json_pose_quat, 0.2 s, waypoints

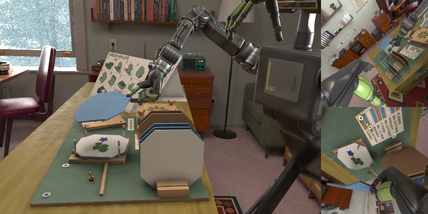R 654 -149 228, 98 15 -15, -19 29 -94, 0, tips 15 40 124, 17 54 125, 7 45 63, -10 43 56, -22 41 51. L 461 203 460, 0 0 -100, -83 56 0, 96, tips 15 12 123, 21 -106 124, 4 -106 125, -13 -107 122, -28 -104 102. Base. Camera 998 764 508, -43 -85 -31, -90 44 2
{"right": {"position": [0.654, -0.149, 0.228], "rotation": [0.555, -0.490, 0.579, -0.341], "gripper": 0.000, "thumb": [0.015, 0.040, 0.124], "index": [0.017, 0.054, 0.125], "middle": [0.007, 0.045, 0.063], "ring": [-0.010, 0.043, 0.056], "little": [-0.022, 0.041, 0.051]}, "left": {"position": [0.461, 0.203, 0.460], "rotation": [0.000, 0.467, -0.884, -0.001], "gripper": 0.096, "thumb": [0.015, 0.012, 0.123], "index": [0.021, -0.106, 0.124], "middle": [0.004, -0.106, 0.125], "ring": [-0.013, -0.107, 0.122], "little": [-0.028, -0.104, 0.102]}, "base": [0.000, 0.000, 0.000]}

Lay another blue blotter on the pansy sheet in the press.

{"right": {"position": [0.653, -0.169, 0.220], "rotation": [0.519, -0.565, 0.530, -0.362], "thumb": [0.022, 0.062, 0.114], "index": [0.020, 0.031, 0.114], "middle": [0.007, 0.045, 0.062], "ring": [-0.010, 0.043, 0.055], "little": [-0.021, 0.041, 0.052]}}
